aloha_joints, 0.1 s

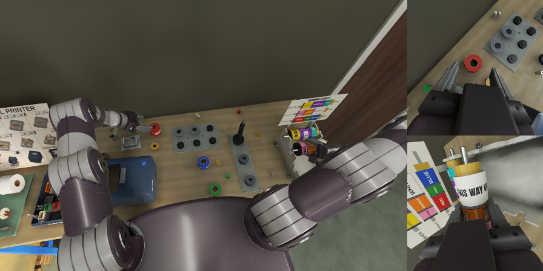R joints 73 59 18 94 -83 -49 105, 344 -540 143, 77 4 -64, -64 2 -77, 55. L joints 14 78 1 69 -112 -43 49, 614 180 119, 33 -57 -75, -87 -50 0, 71. Torso joints 891. Base. Camera 12 -14 902, 52 -9 -85, -16 -99 0
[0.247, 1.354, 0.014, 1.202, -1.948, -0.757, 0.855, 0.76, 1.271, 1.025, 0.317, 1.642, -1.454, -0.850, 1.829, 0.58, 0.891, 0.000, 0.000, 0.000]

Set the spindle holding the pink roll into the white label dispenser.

[0.247, 1.354, 0.014, 1.202, -1.948, -0.757, 0.855, 0.76, 1.271, 1.022, 0.321, 1.644, -1.442, -0.852, 1.817, 0.47, 0.891, 0.000, 0.000, 0.000]
